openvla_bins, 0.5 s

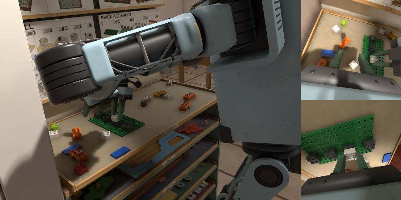R -136 62 1025, -12 98 14, 72 18 -67, 31. L -209 38 901, -43 56 71, 68 -31 66, 47. Base. Camera 1305, -5 -92 -38

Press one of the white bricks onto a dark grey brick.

131 137 134 128 122 142 1 128 128 128 128 128 128 110 128 128 128
